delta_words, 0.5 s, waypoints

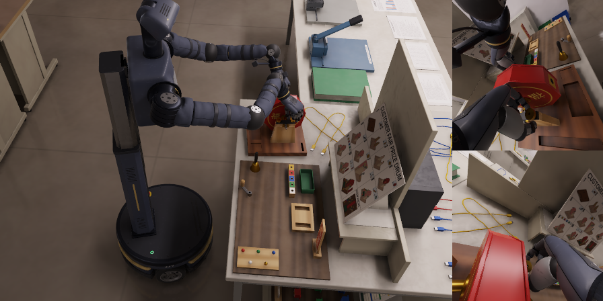R 335 1360 1498, 0 100 -1, 93 0 -38, 14, tips 17 25 124, 16 65 126, 6 44 63, -10 43 56, -22 42 51. L 268 1360 1646, -1 100 1, -42 -1 91, 15, tips 14 -26 124, 15 -67 125, 7 -45 63, -10 -43 56, -22 -42 51. Base. Camera 1535, 1 73 69, 100 -2 0

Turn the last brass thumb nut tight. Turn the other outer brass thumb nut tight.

R left 2 up 1 near 1 ccw 60 tipleft 1 open 6t499496500i500502500m500500500r500499500l501500500 L up 1 tipaway 1 ccw 59 open 2t500502500i500499500m500501507r500503505l501503504 B500500500
